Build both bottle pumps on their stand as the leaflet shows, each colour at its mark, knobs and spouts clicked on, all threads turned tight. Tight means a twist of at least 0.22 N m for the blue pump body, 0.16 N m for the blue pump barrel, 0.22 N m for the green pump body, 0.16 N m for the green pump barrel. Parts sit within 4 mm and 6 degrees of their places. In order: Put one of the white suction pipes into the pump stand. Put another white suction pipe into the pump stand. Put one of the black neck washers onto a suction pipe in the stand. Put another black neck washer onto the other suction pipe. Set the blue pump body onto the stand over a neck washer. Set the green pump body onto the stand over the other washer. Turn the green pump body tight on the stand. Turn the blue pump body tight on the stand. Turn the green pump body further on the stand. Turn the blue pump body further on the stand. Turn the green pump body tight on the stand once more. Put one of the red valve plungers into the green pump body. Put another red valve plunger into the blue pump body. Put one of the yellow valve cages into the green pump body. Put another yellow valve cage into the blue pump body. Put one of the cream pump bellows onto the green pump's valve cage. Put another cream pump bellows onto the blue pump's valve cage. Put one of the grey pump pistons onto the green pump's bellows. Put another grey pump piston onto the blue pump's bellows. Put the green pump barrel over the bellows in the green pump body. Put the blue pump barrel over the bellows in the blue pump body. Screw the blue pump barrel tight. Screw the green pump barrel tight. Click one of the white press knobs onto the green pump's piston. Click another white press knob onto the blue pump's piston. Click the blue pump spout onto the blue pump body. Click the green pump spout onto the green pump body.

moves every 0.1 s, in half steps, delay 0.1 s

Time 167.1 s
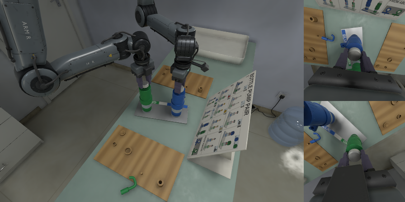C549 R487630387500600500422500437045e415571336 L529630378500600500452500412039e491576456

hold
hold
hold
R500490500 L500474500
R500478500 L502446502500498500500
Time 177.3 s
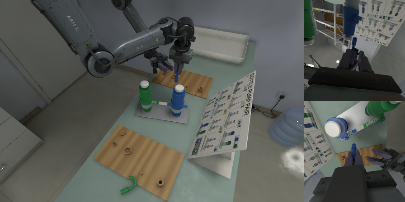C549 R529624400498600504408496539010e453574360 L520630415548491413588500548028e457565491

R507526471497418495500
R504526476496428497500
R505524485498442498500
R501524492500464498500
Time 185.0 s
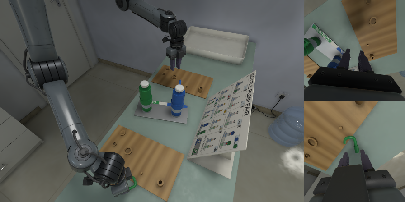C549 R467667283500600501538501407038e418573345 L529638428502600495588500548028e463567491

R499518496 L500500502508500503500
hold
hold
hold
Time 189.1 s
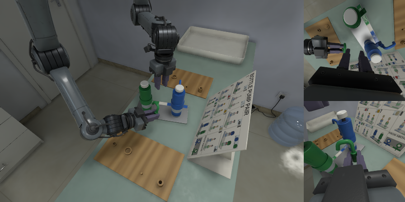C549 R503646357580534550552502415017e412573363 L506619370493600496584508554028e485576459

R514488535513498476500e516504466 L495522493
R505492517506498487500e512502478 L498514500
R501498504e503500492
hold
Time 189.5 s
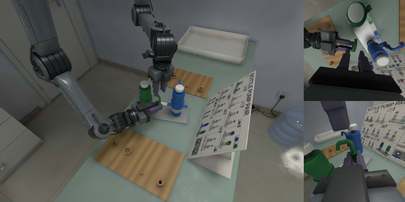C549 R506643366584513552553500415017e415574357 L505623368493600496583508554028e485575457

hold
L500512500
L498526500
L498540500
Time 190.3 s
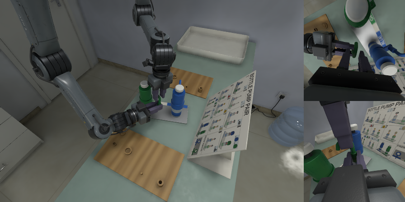C549 R506643366584513552553500415017e415574357 L504633368493600495583509554028e487576458

L500504500
hold
L500498500500500500472
hold
L500500500
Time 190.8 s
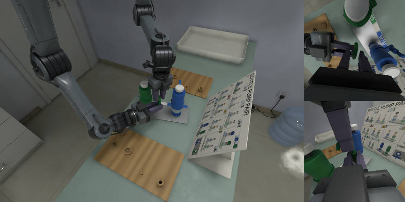C549 R506643366584513552553500415017e415574357 L504634367493600495583509554028e487576458

hold
hold
hold
hold
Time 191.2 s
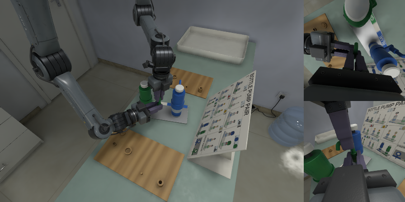C549 R506643366584513552553500415017e415574357 L504634367493600495583509554010e487576458

hold
hold
hold
R500500500500500500511
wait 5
R494498497
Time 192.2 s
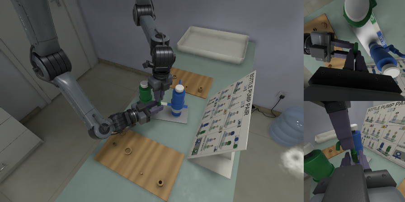C549 R506643366584513552553500415028e415574357 L504634367493600495583509554010e487576458

R485498491e482494489
R471496480e466490475
R454492471e457486470
R452492471e460484472
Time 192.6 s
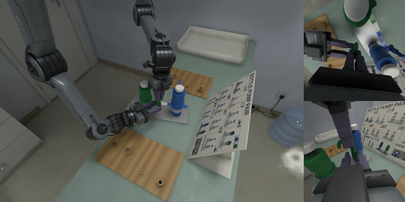C549 R503642364584513552553500415028e411573354 L504634367493600495583509554010e487576458

R463496479e470486474
R480498488e481490480
Re491496492
R500498500
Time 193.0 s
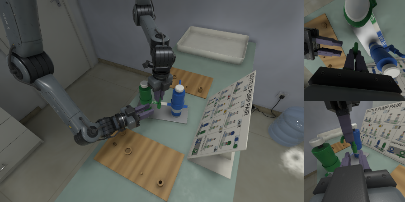C549 R495641359584513552553500415028e404570349 L504634367493600495583509554010e487576458

hold
hold
R500506498491500515500 L507496516500502500500
R499510496482500529500 L513490537500508498500
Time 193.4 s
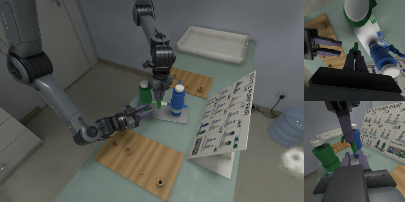C549 R495641359584513552553500415028e404570348 L504634367493600495583509554010e487576458

R493514493474500542500 L518484568503512496500
R492516486466500553500 L520478589503514496500
R491516480460500562500 L505478605503516496500
R488516477459502566500 L480482606503516494500
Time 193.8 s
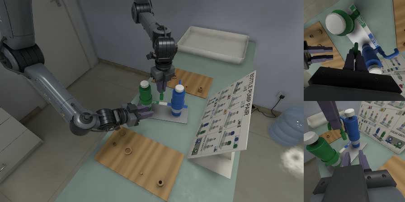C549 R494644357574548547553500415028e394565357 L508631381494600496588507547010e484576469

R486514477457502567500e503500517 L451490589503516494500
R484512477457500567500e523512508 L430502562505514495500
R486508479460500564500 L427512533503512496500
R485506481463500558500 L439516511500508498500
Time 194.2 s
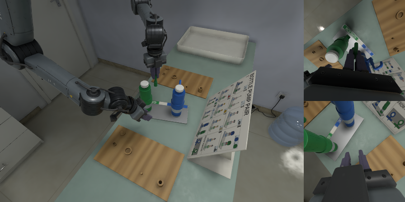C549 R491647352539589524553500415028e394565361 L498628401498600499593502537010e484572490

R486502485471498549500 L459522503502504498500
R488502490477498538500 L482524499
R495502495486500522500 L494514497
R496502497
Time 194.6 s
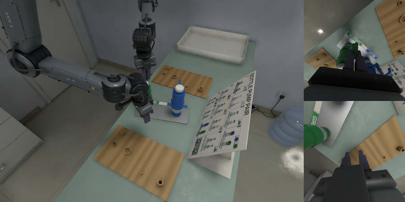C549 R488647349503600502553500415028e402569355 L489633402501600501595499533010e491572492

hold
L502500500
hold
hold
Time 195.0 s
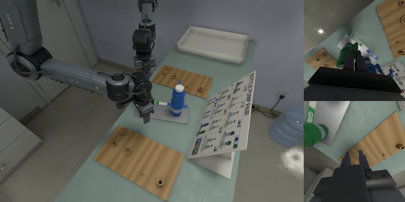C549 R488647348500600500552500415028e403569353 L489633402500600500594500533010e491572492

L500504500500502500500
L500508500500506500500
L502510500500518500500
L502510500498528500500
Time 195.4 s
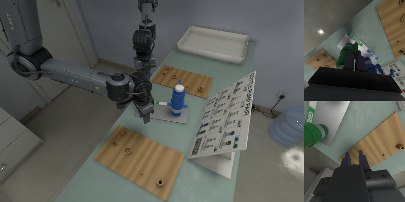C549 R488648348500600500552500415028e403569353 L489634402500600500595500531010e491572492

L502506498498534500500
L504504501500538500500
L504506499500538500500
L502506498500538500500
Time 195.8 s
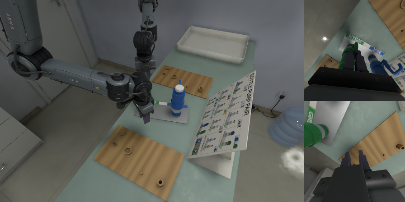C549 R488648349500600500552500415028e403569353 L489636402500600500600500506010e491572491

L502506498500530500500
L502502500500520500500
hold
L500500500500502500500
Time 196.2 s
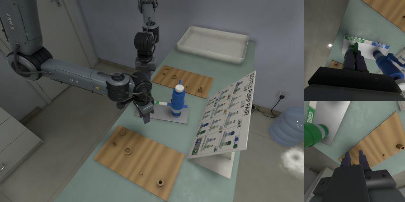C549 R488648349500600500552500415028e403569353 L490637402500600500598500483010e491573491

hold
hold
L500502500
L500506500
L500508500
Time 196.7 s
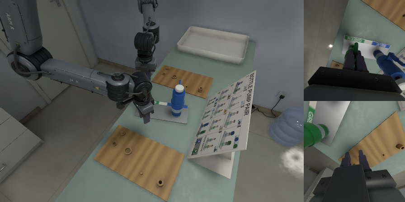C549 R488648349500600500552500415028e403569353 L490637402500600500598500482010e491573491

L500510500
L500512500
L500514500
L500516500
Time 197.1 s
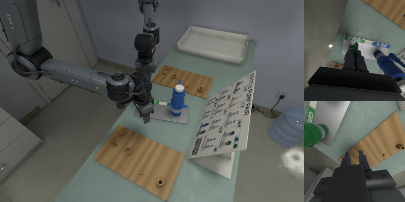C549 R488648349500600500552500415028e403569353 L490638402500600500598500482010e492573490

L500518500
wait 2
L500512498
L500508498
L500504498
L500500498
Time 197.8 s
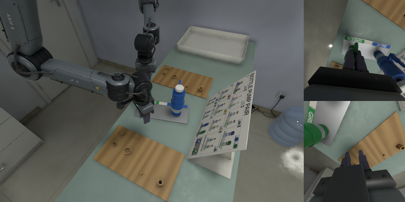C549 R488648349500600500552500415028e403569353 L490639402500600500598500482010e492573491

hold
hold
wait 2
L500502498
L500502498500500500516
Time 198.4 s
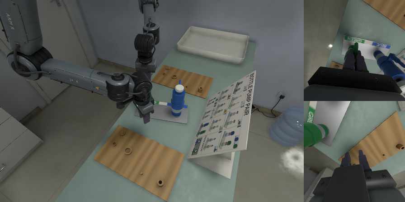C549 R488647349500600500552500415028e403569353 L490639402500600500598500482010e492573491

hold
hold
hold
hold
hold
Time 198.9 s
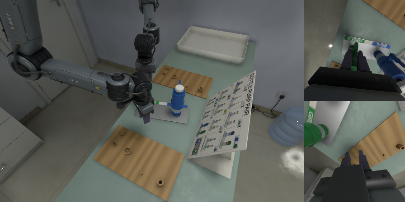C549 R488648349500600500552500415028e403569353 L490639402500600500598500482020e492573491

hold
hold
R497500493500498500540 L500476500
R493500484500498500540 L500450502500502500540
R484500475502500500540 L498446512500502500540
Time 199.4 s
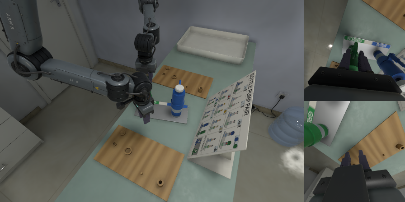C549 R488647348500600500553500415028e402569354 L490638402500600500598500482026e491573491

R480500466502500500537 L499454526500500500540
R481500460 L493470558502500500540
R479502458 L484486585502500500540
R482502466 L474506585500500500536
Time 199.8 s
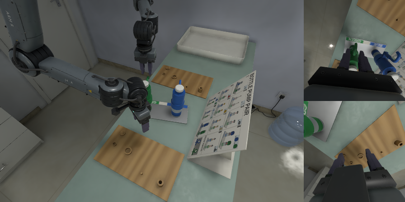C549 R484647340500600500553500415068e401569358 L489627409500600500598500481034e484570498

R485500471 L471518570
R490498476 L478520545
R495500485 L481516525
R497500493 L490510512
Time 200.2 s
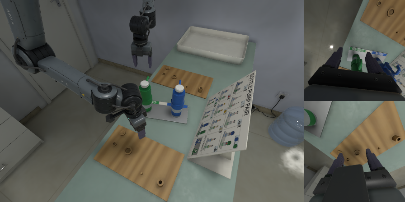C549 R480648334500600501553501415070e402569361 L484629424500600500598500481070e495563512

R498500498
hold
hold
hold
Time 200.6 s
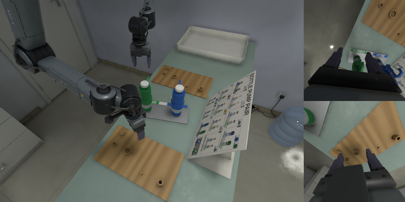C549 R480648333500600501553501415070e402569361 L483630426500600500598500481070e498562512

hold
hold
hold
hold
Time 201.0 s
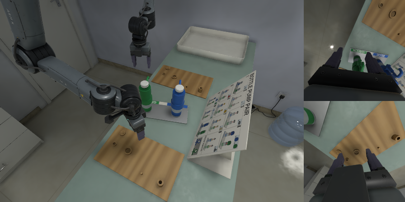C549 R480648333500600500553501415070e401569361 L482630426500600500598500481070e498562512

hold
hold
hold
hold
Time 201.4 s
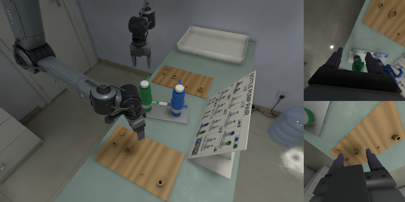C549 R480648333500600500553501415070e401569361 L482630426500600500598500481070e498562512

done
